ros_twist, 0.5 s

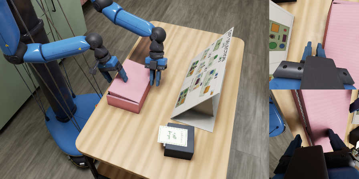R 415 -63 87, 40 0 -92, 92 1 40, 85. L 590 -14 79, 15 -49 -86, -99 -2 -16, 18. Base. Camera 776 -691 880, -25 58 -77, 93 37 -2

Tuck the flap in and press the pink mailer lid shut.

right_twist: {linear: {x: -0.005, y: 0.000, z: -0.039}, angular: {x: 0.00, y: 0.00, z: 0.00}}
right_gripper: {position: 0.084}
left_twist: {linear: {x: 0.000, y: -0.001, z: 0.041}, angular: {x: 0.00, y: 0.00, z: 0.00}}
left_gripper: {position: 0.018}
cmd_vel: {linear: {x: 0.000, y: 0.000}, angular: {z: 0.000}}
